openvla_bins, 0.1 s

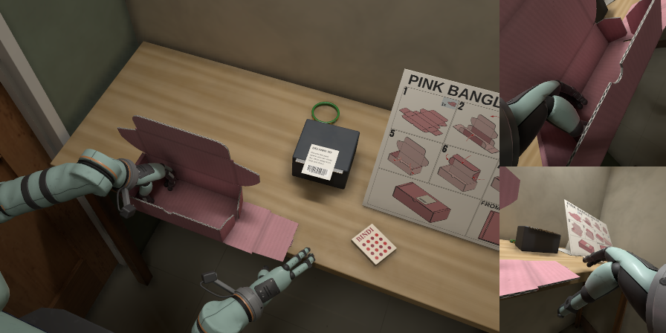R 73 191 1031, 33 -26 91, 82 -39 -41, 81, tips 13 -11 103, 18 89 104, 3 90 105. L -195 57 1113, 5 55 83, -71 61 -36, 36, tips 13 -15 104, 17 -63 105, 4 -64 105. Base. Camera 1743, -5 -55 -83

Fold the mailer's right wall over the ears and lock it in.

131 121 127 128 128 129 255 128 128 128 128 128 128 128 128 128 128 128 128 128 128 128 115 128 128 128 128 128 128 128 128 128 128 128 128
